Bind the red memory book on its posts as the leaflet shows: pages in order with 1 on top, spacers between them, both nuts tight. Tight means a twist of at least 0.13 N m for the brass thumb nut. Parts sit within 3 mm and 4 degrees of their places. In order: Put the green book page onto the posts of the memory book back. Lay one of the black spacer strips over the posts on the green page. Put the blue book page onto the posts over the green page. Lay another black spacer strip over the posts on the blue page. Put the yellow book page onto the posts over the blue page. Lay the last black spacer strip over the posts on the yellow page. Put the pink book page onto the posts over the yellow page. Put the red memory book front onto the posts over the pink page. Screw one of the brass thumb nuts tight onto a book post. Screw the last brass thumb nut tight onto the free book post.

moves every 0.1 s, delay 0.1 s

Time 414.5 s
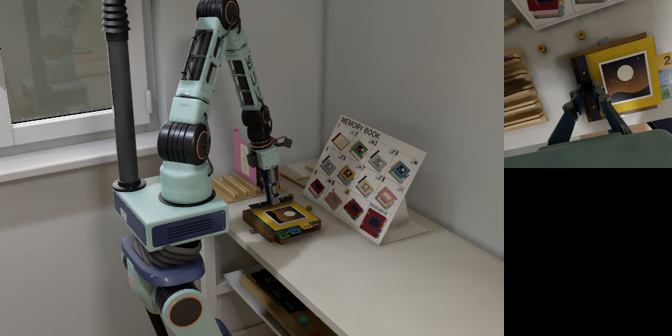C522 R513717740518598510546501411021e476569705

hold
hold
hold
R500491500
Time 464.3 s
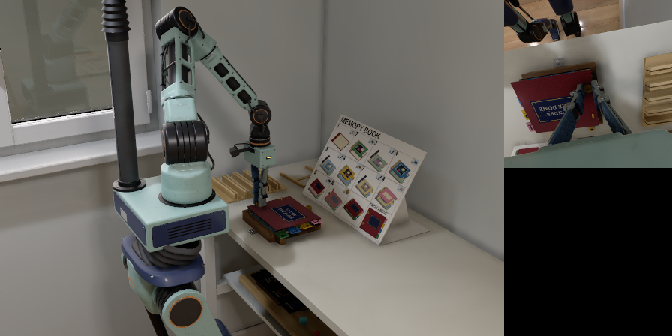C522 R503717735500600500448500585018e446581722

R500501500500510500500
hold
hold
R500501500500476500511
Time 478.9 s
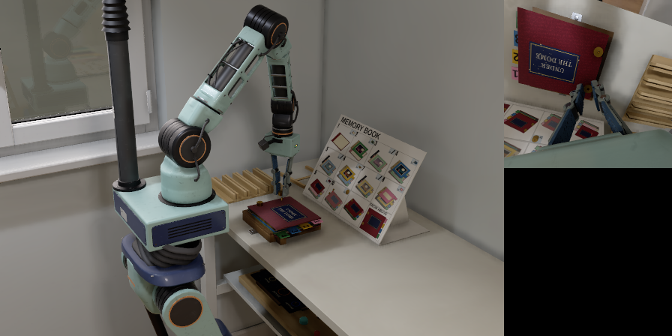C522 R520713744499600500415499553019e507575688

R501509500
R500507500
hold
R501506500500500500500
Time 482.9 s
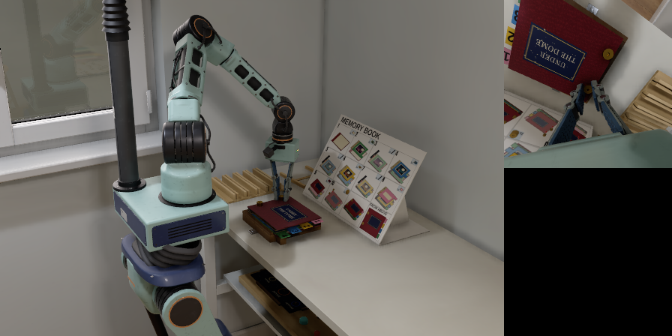C522 R521717744500600501409500542018e458588728

R498500500499557501500
R498500500499553501500e486516510
R499500500499533500500
hold
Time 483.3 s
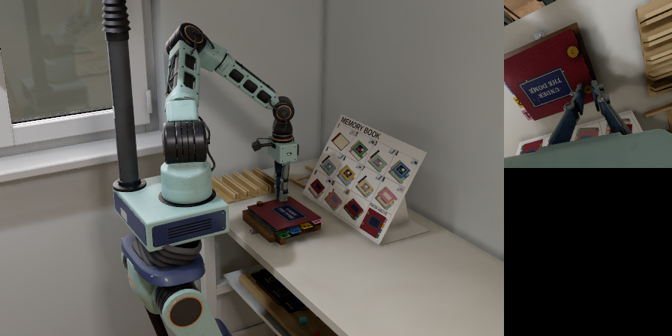C522 R521717744500600501467499594018e451594732

hold
hold
R499500500500475501511
R500500500500450501500
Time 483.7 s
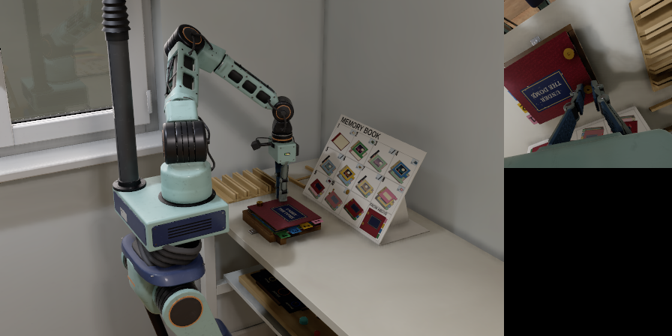C522 R521717744500600501467500594018e450596733

R500499500500440500500
R501499500500441500500e513486490
R500500500501441500500
R500500500501442500500
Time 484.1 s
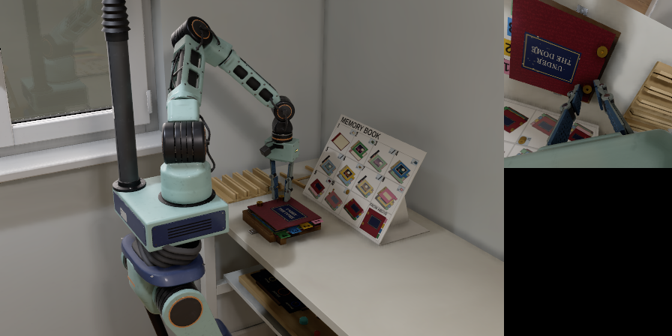C522 R521716744500600500406500534029e456589729

R501500499501442500500
R501500500500442500500e516489490
R500500500500442500500
R500500500501442501500
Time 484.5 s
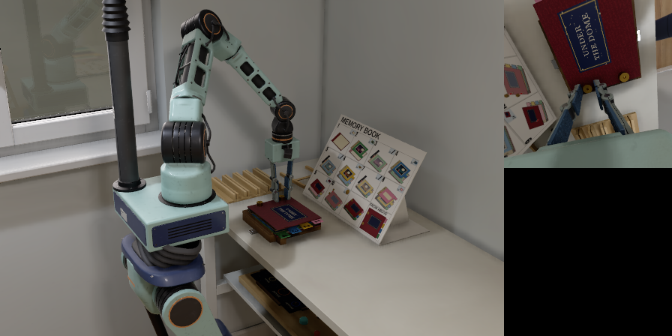C522 R521717744500600500414500448029e464583724

R500500499501441501500
R500499500500441500500e515492489
R499499500500441500500
R500500500501442501500
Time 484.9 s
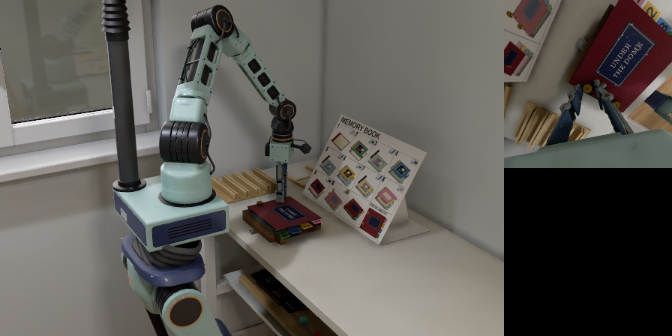C522 R521716744500600500476500403029e471579718

R501500499501442501500
R500500500501442500500
R500500500500441500500
R500500500500442500500e515497490
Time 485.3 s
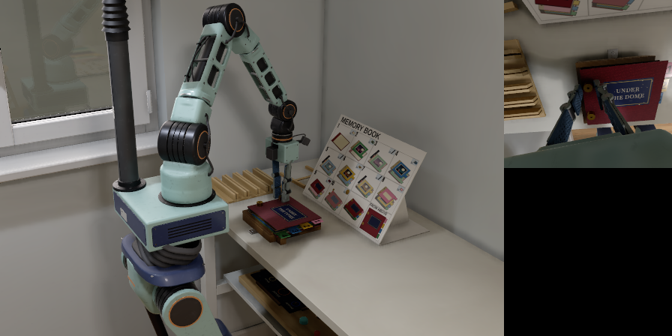C522 R520716744500600500569500428029e480576712

R500500500501442501500
R500500499501441501500
R501500499500442500500
R500500500500442500500
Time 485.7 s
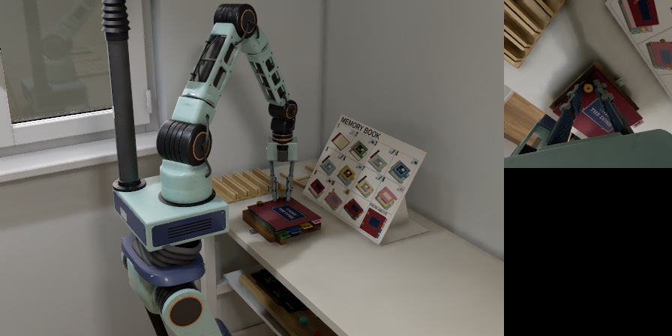C522 R521716744500600500600500498029e487574707

R500500501501442501500e514500489
R500500500501442501500
R500500500500442500500
R500500500500442500500
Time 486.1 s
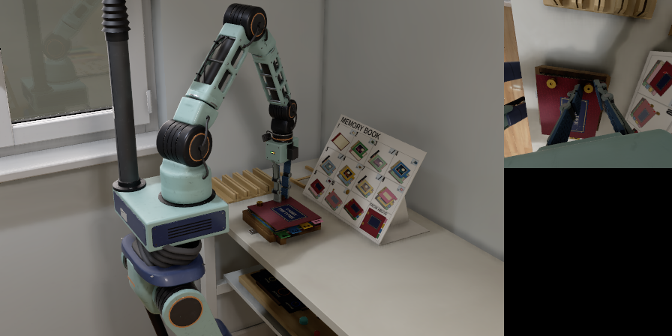C522 R521716744500600500554500584029e494574702

R500500500501442501500
R500500499501443501500
R500500499501443500500
R500500500500441500500
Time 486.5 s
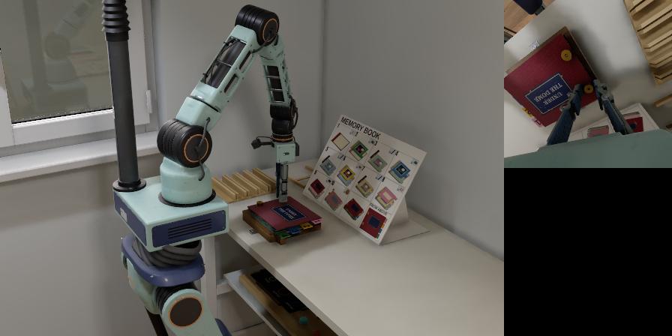C522 R521716744500600500469500595029e502575696

R500500500500441500500
R501501500500446501471
R501500500500464501500e519508486
R500500501501485500500
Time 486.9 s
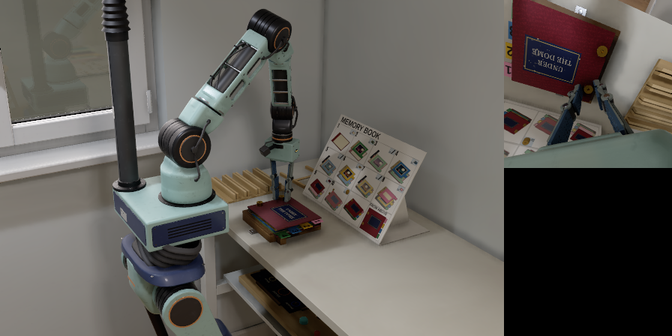C522 R521717744500600500409500541024e509578690

R500500500
hold
hold
hold
hold
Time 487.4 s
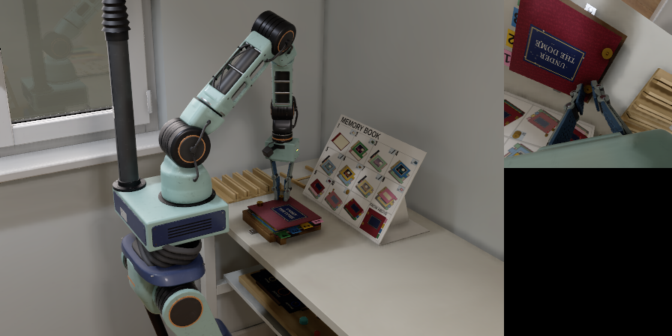C522 R521716744500600500406500535018e512579688

R500500500500525500500
R500501500500550500500
R499501500499557500500
R500501500499558500500
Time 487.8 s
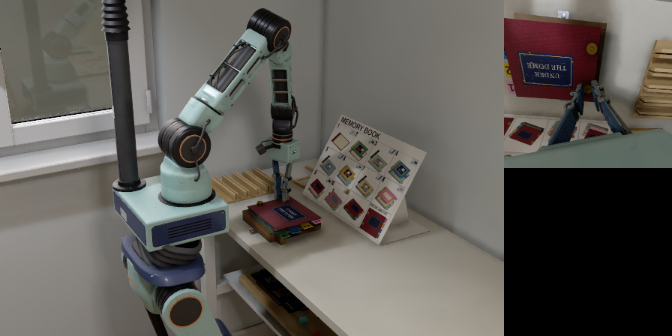C522 R521716744500600501433499575018e509578690

R500501499499558500500
R500501499499556499500
R500501499499543499500
R500501499499528500500
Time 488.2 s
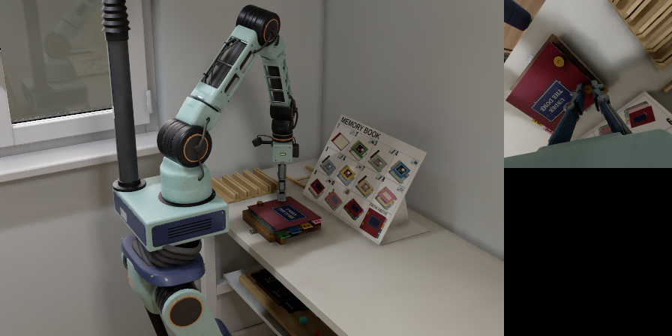C522 R521716744500600501511499599018e502576695

R500501499499520500500
R500501499499519500500
R499501499499519500500
R499501499499522500500
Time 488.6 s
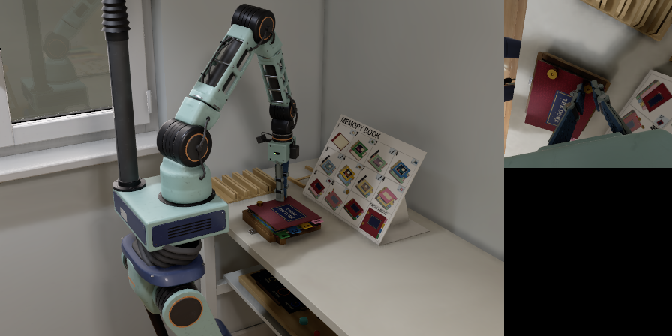C522 R521716744500600501543499590018e499575697

R499501499499535500500
R499501499499550500500
R499501499499557500500
R499501499499558500500
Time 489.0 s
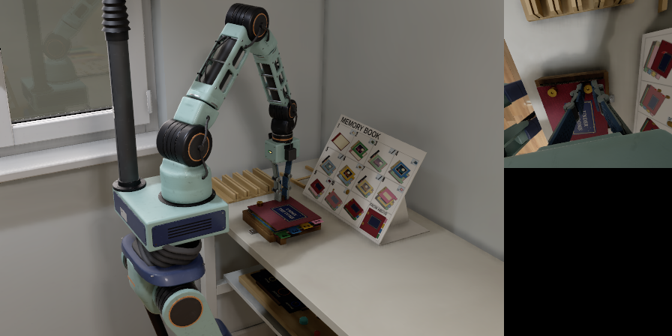C522 R521716744500600501581499559018e495574701

R499501499499559500500
R499501499499556500500e481502515
R498501499499542501500
R498501499499527501500
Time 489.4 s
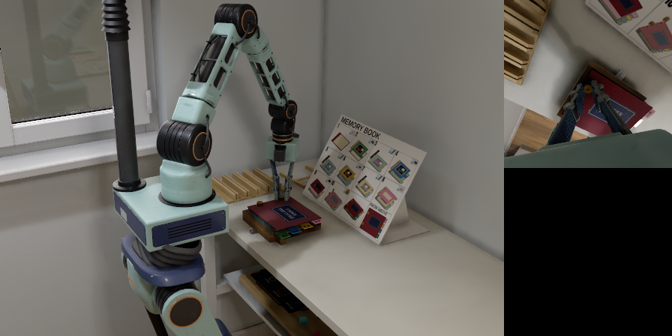C522 R521716744500600501595500468018e488574706

R498501499499521501500
R498501499499519500500
R498501499499518500500
R498501499499521501500
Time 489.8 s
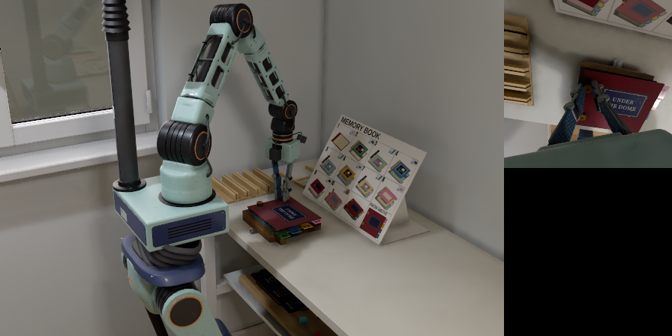C522 R521716744500600501581500441018e485575708

R498501499499535501500
R498501499499550500500
R498501499499557500500
R497501500499558500500
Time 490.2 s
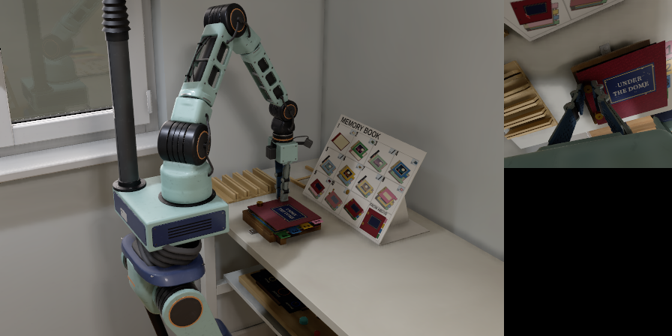C522 R521717744500600501529501404018e480576712

R497501500499558500500e479508516
R497501500499558501500
R498501500499558501500
R498501500499559500500
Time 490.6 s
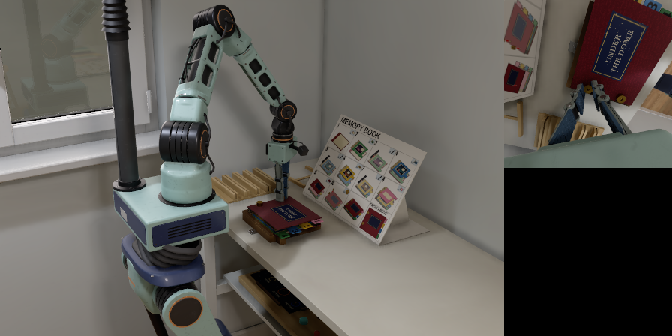C522 R521717744500600501444501417018e473578717

R498501500499558500500
R498501501499558500500e479514515
R498501501499558500500
R498501501499556500500
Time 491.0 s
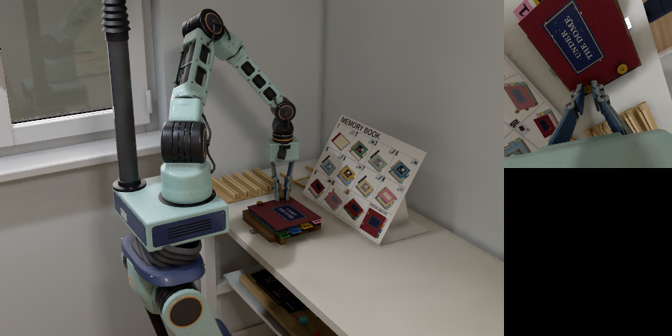C522 R521717744500600501400500492018e465583723

R499501501499542501500
R499501501499527501500
R499501501500520500500
R499501501500519500500
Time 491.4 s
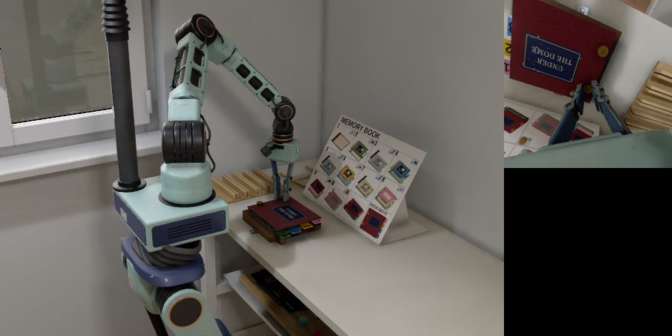C522 R521717744500600500412500548018e459587727

R499501501500519500500
R499501501500522500500e492508506
R499501501499535500500
R499501501499546500500
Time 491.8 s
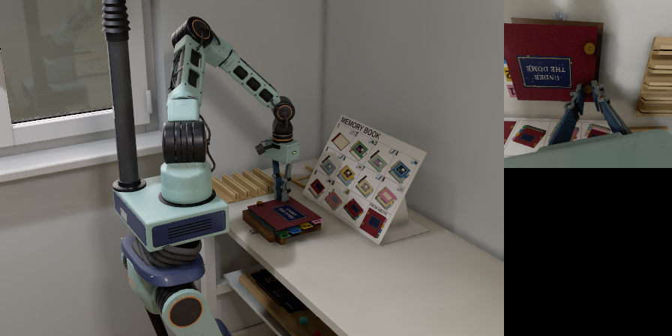C522 R521717744500600500434500575018e456589729

R499501501500532500500
R499501500500511500500
hold
hold
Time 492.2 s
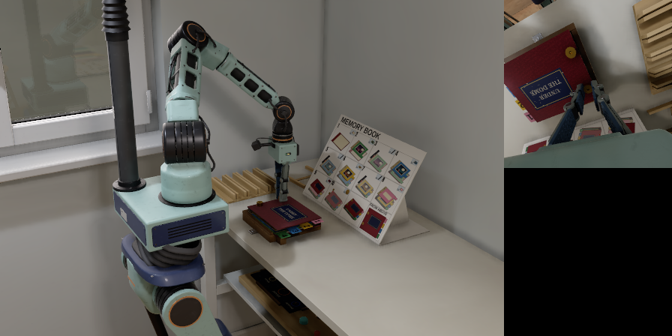C522 R521717744500600500466500594018e453593731

R499500500500476500511
R499500500500453500500
R500500500501444500500e514487491
R501500500501444500500
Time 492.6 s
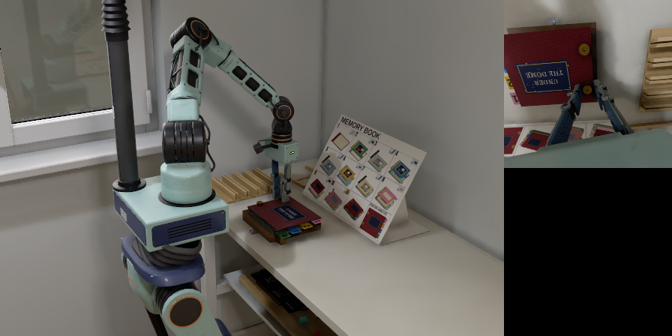C522 R520717744500600500428500570029e455590729

R500500500500445500500
R500500500500445501500
R501500500500444501500
R501500500501444500500
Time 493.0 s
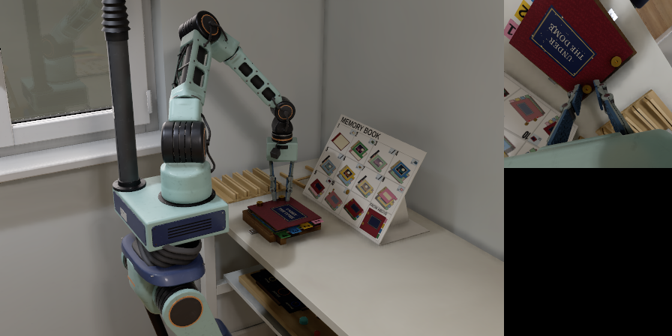C522 R521717744500600500400500492029e462584725

R499500500501444500500
R499500499501445500500e514492489
R500500500500445500500
R500500500500445500500
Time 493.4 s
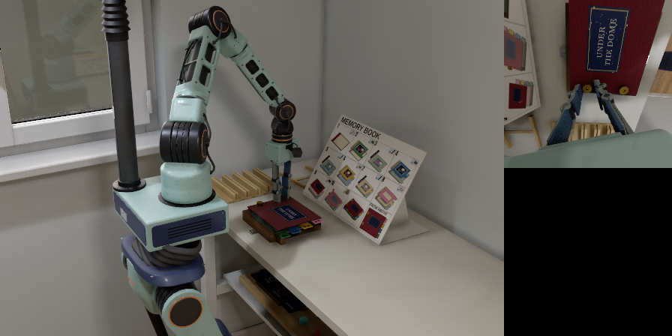C522 R521717744500600500441500420029e470580720

R500500500500445501500
R500500500501444501500
R500500500501444501500
R500500499500445500500
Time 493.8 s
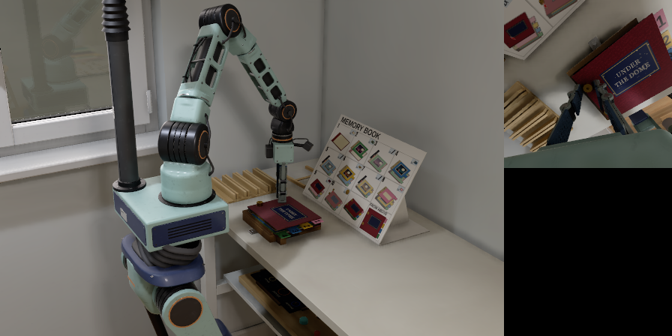C522 R521717744500600500510500401029e477577714

R500500500500445500500
R500500500501445501500
R501500500501445501500
R501500500501445500500
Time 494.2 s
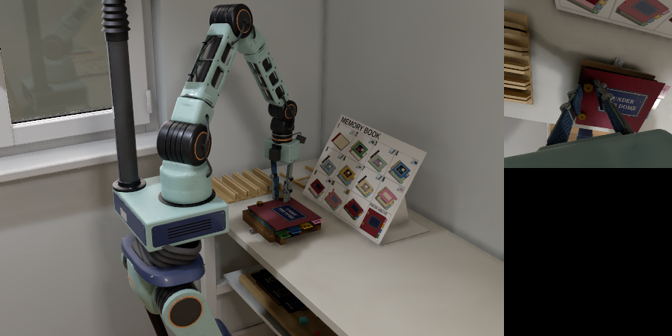C522 R521717744500600500587500451029e485575709

R500500500500445500500
R500500499500445500500
R500500500501445501500e514500490
R500500500501445501500
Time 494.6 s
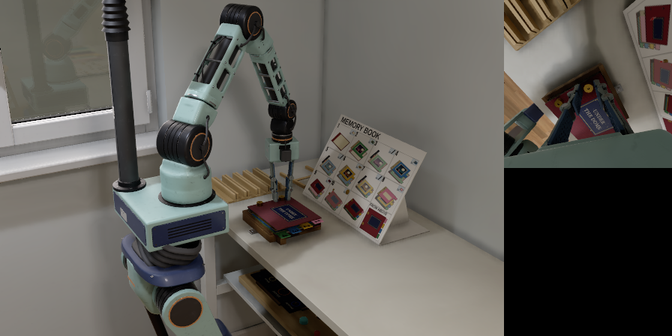C522 R521717744500600500595500533029e492574703

R500500500500445500500
R500500500500445500500
R500500500500445500500
R500500500501445501500
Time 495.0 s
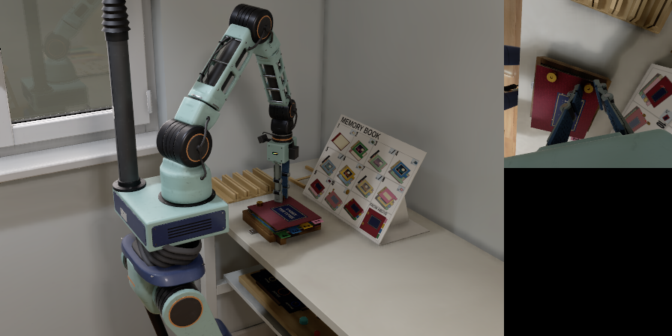C522 R521717744500600500538500592029e498575699

R500500500501444501500
R501500500500445500500
R500500500500445500500
R500500500501444501500
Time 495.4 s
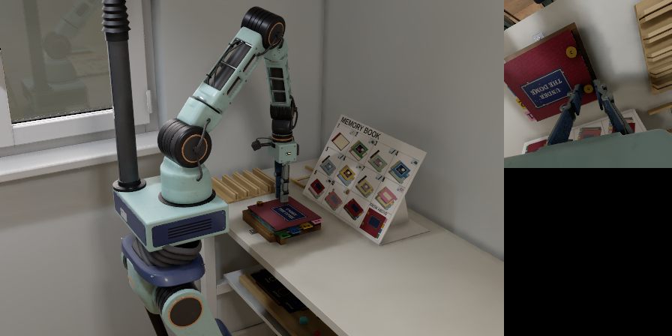C522 R521717744500600500456500590029e505577693

R500500499501445501500
R500501499500449500471e519510486
R500500500500466500500e517510488
R501500501500485500500
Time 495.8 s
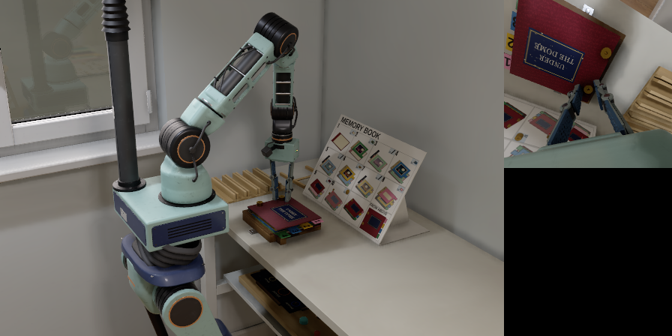C522 R520717744500600500405500532027e514580687

hold
hold
hold
hold
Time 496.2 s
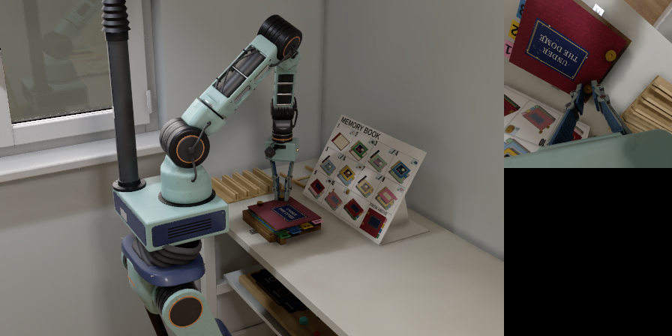C522 R521717744500600500403500525018e516582685

hold
R500501500500524500500
R499501500500547500500
R499501500500555500500
R499501500500556500500
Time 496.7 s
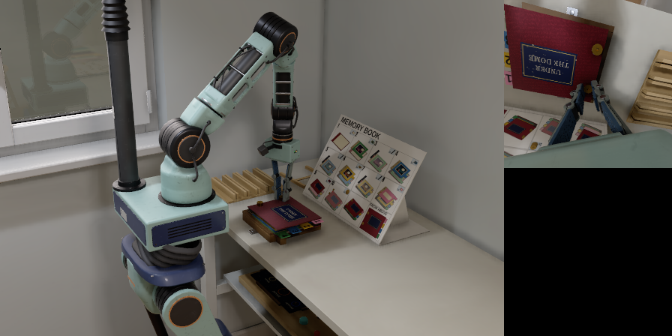C522 R521717744500600500424500565018e513580687

R500501500499556500500
R500501499499556499500
R499501499499556499500
R499501499499556500500
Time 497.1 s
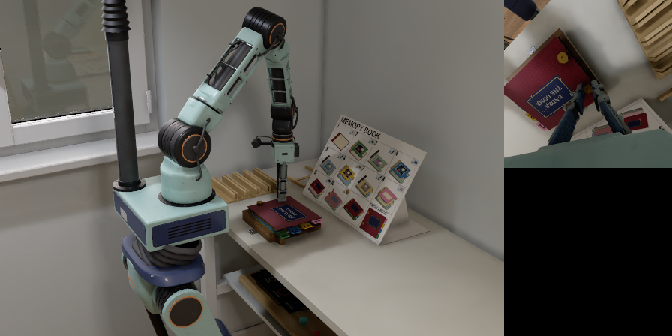C522 R521717744500600501499499600018e506577692

R499501499499556500500
R499501499499555500500
R499501499499555500500
R499501499498556500500
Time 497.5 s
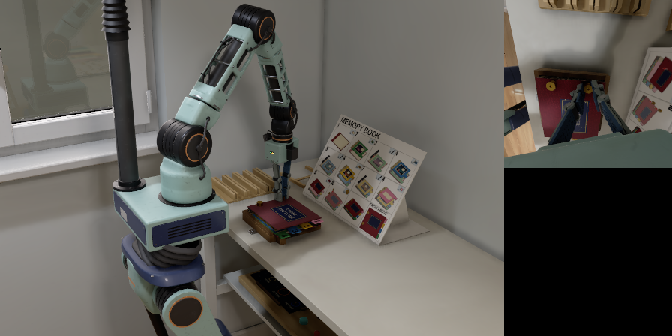C522 R521717744500600501575499566018e499575697

R499501499498556500500
R499501499499556500500
R499501499499555500500
R499501499499556500500
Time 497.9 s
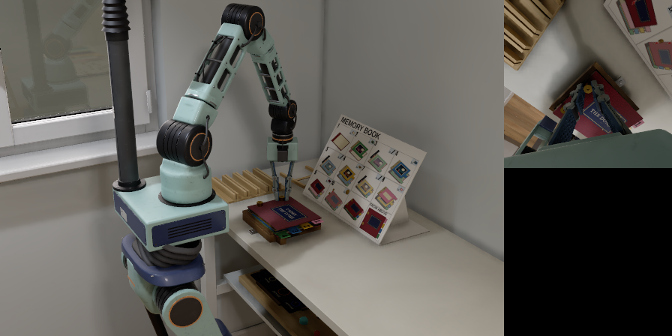C522 R521717744500600501599500486018e493574703

R498501499499556500500
R498501499499555500500e481503515
R498501499499554500500
R498501499499555500500
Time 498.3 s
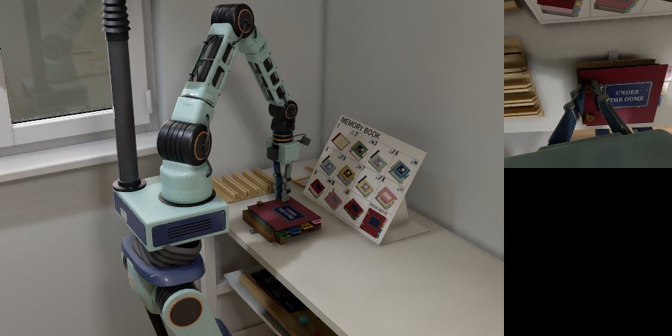C522 R521717744500600501563501423018e485575708

R498501499499556501500
R498501500499556501500
R498501500499555500500
R497501500499555500500
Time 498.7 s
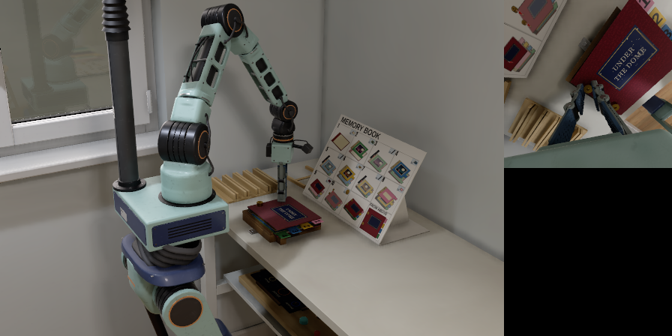C522 R521717744500600501473501404018e479576713

R498501500499555500500
R498501500499556501500
R498501500499555501500e480512516
R498501501499555500500
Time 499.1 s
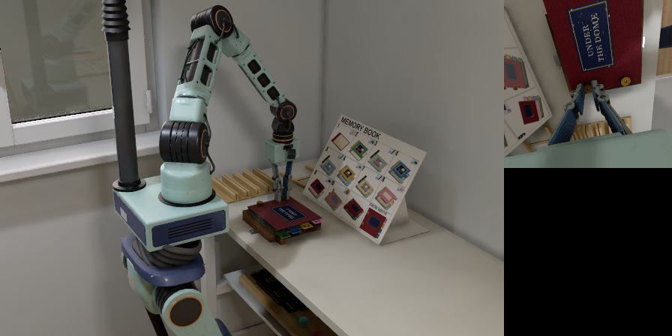C522 R521717744500600501415501448018e471579718

R498501501498555500500
R498501501499556500500
R499501501499556500500
R499501501499556500500
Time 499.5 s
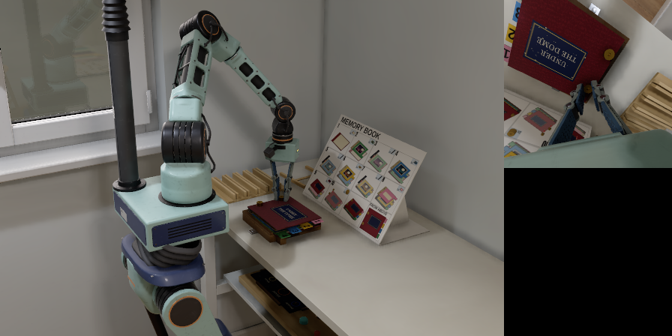C522 R521717744500600500404500529018e463584725

R499501501499555500500
R499501500499551500500
R499501500500532500500
R499501500500511500500
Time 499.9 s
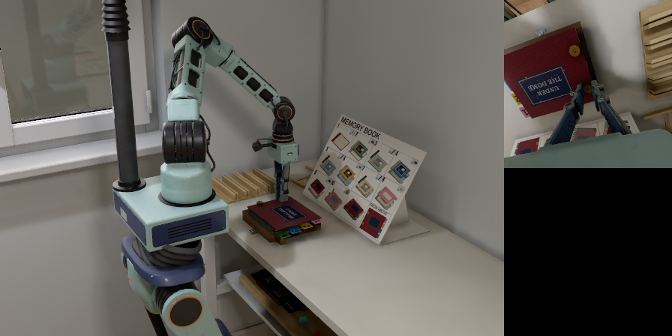C522 R521717744500600500457500590018e456590729

hold
hold
R499501500500476500511
R499501500500453500500e511491493
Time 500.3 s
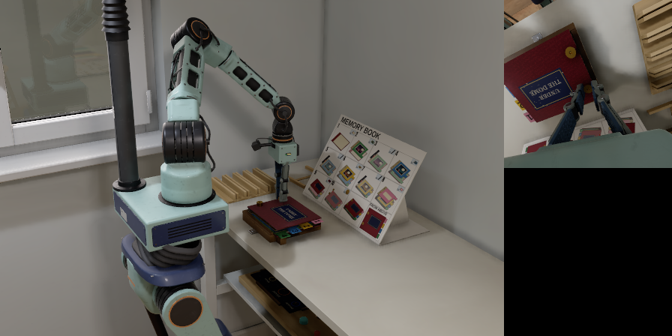C522 R521717744500600501462500593018e456590730

R499501500500444501500
R501500501500444500500
R502501501501444500500
R501501500501444501500
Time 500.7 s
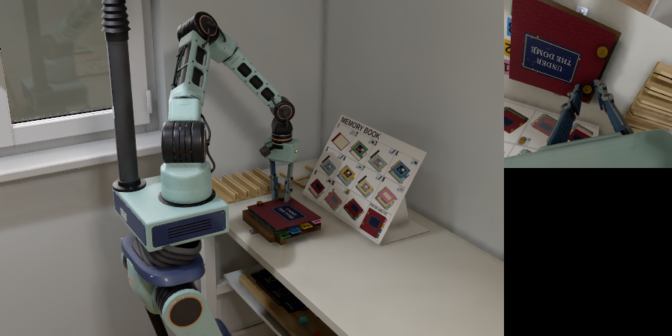C522 R520717744500600500406500534029e461585726

R500501500501444501500
R500501500501445500500
R499501500500445500500
R500501501500445501500e515494491
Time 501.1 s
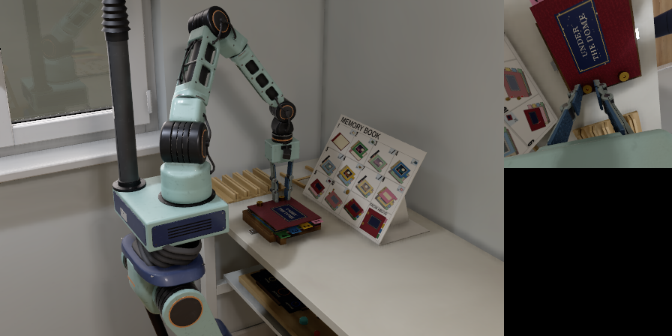C522 R521717744500600501412501452029e469580720

R500501501500444501500
R500501500501444501500
R499501500501444501500
R500501499500445500500
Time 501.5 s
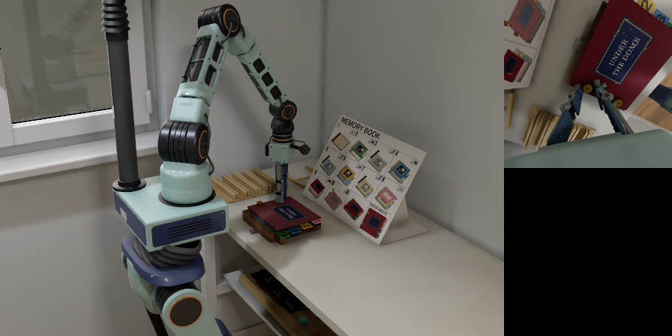C522 R521717744500600500468500405029e476577715

R499501499500445500500
R500500500500445500500
R500500500500445501500
R501500500500445501500
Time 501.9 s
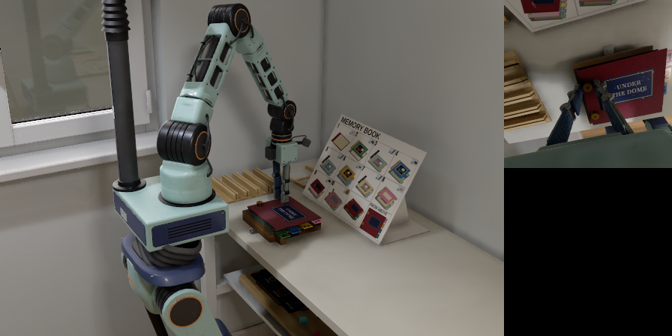C522 R520717744500600500559500419029e483575710

R501501500501445501500
R500501500501444501500
R500501500501445500500
R500501500500445500500
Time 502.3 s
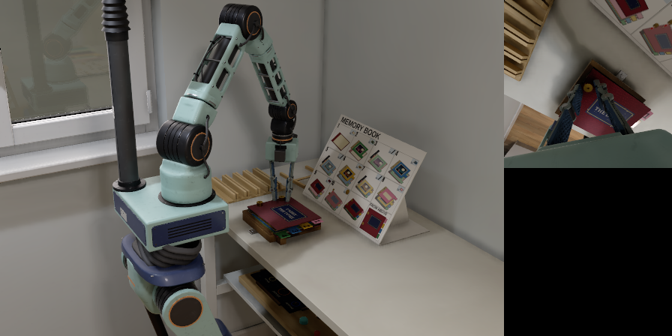C522 R521717744500600500600500490029e491574704

R500501500500445501500e514502491
R501500500500449501471
R500501500500466501500
R500501500500485500500
